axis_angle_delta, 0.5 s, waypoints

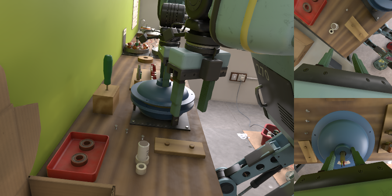R 441 -34 130, -1 1 -100, 16 -99 -1, 49. L 399 268 184, 1 -1 -100, -87 -50 -1, 60. Base. Camera 484 689 387, 1 -91 -42, -99 -5 9

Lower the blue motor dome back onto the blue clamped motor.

right position: 0.0 0.0 -1.7; rotation: -0.52 -0.85 0.02 0.1; gripper: 3.9
left position: 0.0 0.0 0.0
